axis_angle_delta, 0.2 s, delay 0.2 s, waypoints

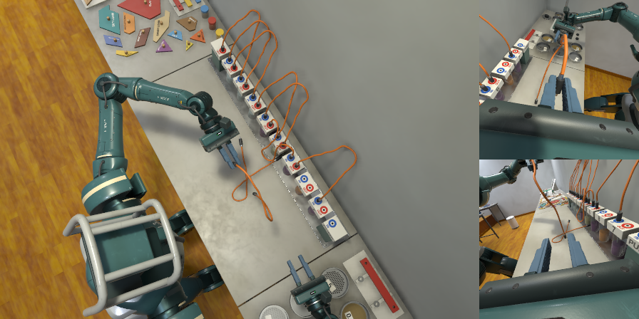R 448 -228 204, 7 99 -12, 100 -7 0, 30. L 408 123 346, 8 -89 -45, -99 -10 1, 12. Base. Camera 235 -139 1429, 17 23 -96, 88 -48 4

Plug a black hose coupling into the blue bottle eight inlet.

right position: 0.0 0.0 0.0
left position: -1.5 -4.1 10.7; rotation: -0.19 -0.05 0.98 9.1; gripper: 0.0
base: 0.0 -0.1 0.0
